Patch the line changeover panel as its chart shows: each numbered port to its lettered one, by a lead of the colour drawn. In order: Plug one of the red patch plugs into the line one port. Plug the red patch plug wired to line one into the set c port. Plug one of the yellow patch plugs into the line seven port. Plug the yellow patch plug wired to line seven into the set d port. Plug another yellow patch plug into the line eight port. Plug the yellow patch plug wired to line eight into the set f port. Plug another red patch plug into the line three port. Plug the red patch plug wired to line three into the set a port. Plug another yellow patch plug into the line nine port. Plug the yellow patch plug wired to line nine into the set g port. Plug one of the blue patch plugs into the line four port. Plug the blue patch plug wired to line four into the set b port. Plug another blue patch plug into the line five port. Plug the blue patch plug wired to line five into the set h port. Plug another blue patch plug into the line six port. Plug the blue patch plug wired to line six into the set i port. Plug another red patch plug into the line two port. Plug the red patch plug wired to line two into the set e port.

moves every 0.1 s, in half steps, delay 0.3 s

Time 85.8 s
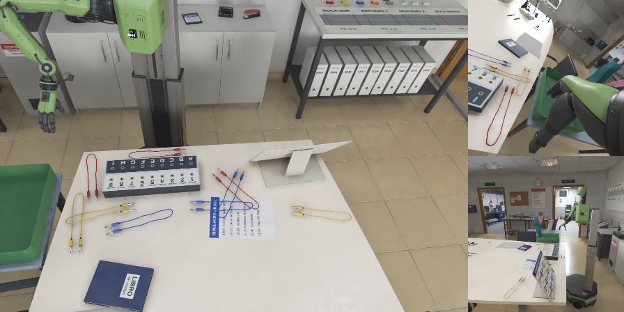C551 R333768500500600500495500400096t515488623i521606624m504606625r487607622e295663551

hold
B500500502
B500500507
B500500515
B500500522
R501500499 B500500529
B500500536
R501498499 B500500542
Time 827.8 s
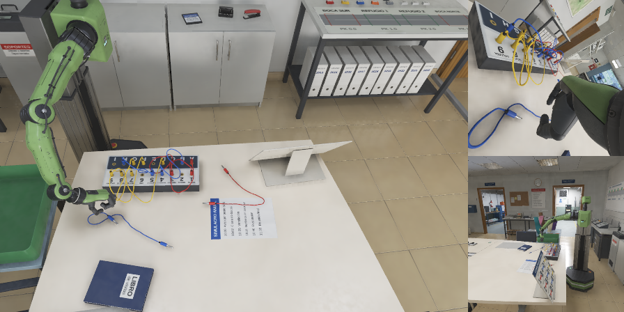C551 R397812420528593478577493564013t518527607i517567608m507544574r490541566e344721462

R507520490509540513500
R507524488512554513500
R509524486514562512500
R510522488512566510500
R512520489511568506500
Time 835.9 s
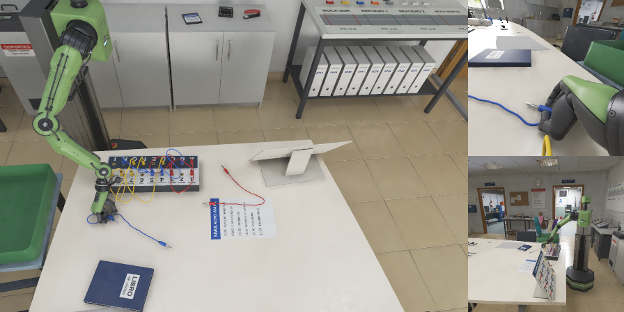C551 R394841425540588476448501415002t518534606i518557608m507545563r490543556e334753480

hold
Ri501495498
Rt499502499i500499499m500499503r500499503
Rt499498500i499504499m500500506r500497507
Rt499496502i499506500m500498508r500499506
Rt499496501i499505500m500499508r500499506
Rt500497500r500500504
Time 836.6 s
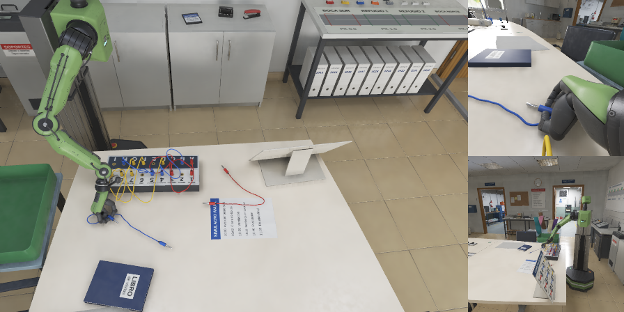C551 R394841425540588476448501415002t518534606i518558608m507545564r490542557e334753480

hold
R501502499
R500504497
R500504497500500500500m499501501
R501506499
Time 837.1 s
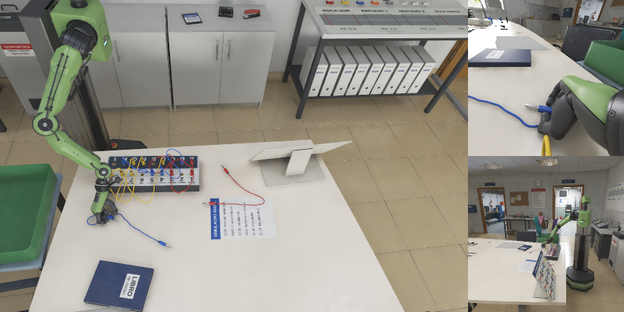C551 R393841425540588476448501415008t518531606i518564608m507543574r490540566e334753480

Ri500500501
hold
R501504499t500500501i500499500
Rt500503499i500497499m500500498r500500498
Rt500505499i500496499m500500497r500500497
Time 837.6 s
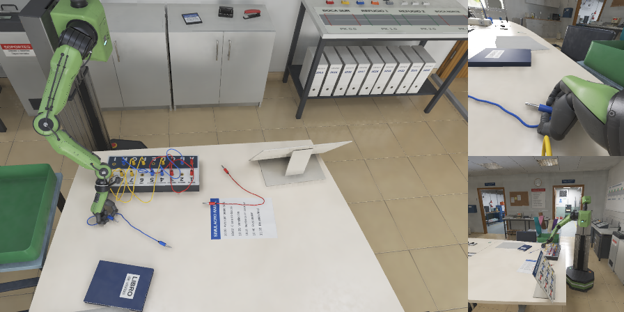C551 R393841425540588476448501415008t518530606i518563607m506544574r490540566e335753480

Rm500500497
Rm500500497r500500497
Ri500498500m500500497r500500497
Rt499503500m500500497
Ri500497500m500500497r500500497
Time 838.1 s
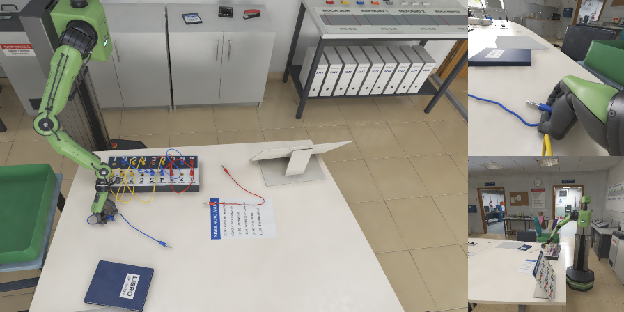C551 R394842425540588476448501415004t518533605i518560606m506544571r490540563e335753480

Rt499504499m500500497
Rt500504499m500500497r500501497
Ri501497499m500500497
R500494497t500508497i501493498m500501499r500501499
R502474496496498498500t501515493i503487494r500501500
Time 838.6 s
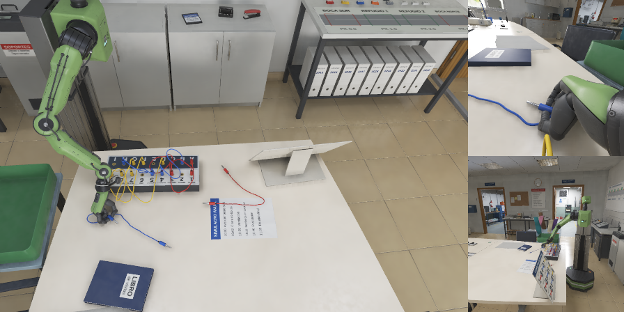C551 R394841425540588476448501415003t518534605i518559606m506544566r490541559e335753480

R509454489493490501500t502519489i504483490
R525446480493470504500t501515492i500487492m500501499r500501499
R541450470494450508500t502510495i497492496m500501498r500501498
R546464468497440514500t502509496
R541476470497436517500i498492496
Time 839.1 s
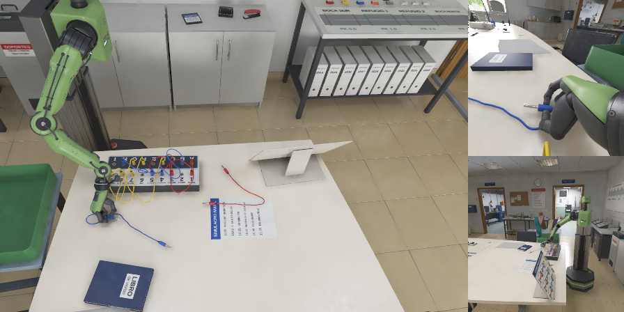C551 R394836424541588475451498413001t517536606i523558607m506545564r490542557e334748477

R532482478498434518500t502512494i500489494
R523484487499432517500
R514488495498432516500
R508488500498432513500t503514492i503487493
R503486506498432510500
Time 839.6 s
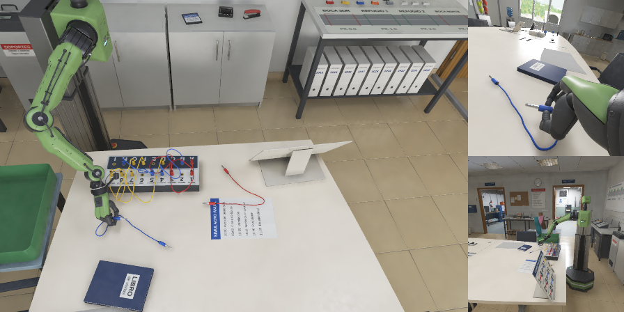C551 R405828417538592495504492400001t517535606i519558607m506546562r490543556e337735468

R495480510500432508500t502510495i502491496
R490476515501432504500t502512494i502490494
R485468519503432500500t502514492i503487492
R479460522504434499500t502516491i503485491
R477450522507438496500t503518489i504484490
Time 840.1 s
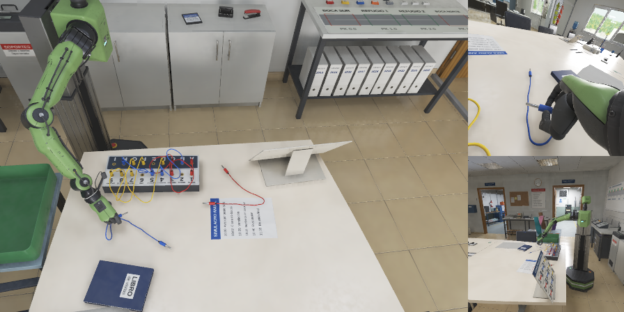C551 R405824418523596513565495424001t517535606i518558608m506546562r490543556e340727464

R472442526511440495500t503520488i504482489
R468432527513442493500t503521487i504481488
R467424526514444492500
R467420526517450492500
R468422524519456494500
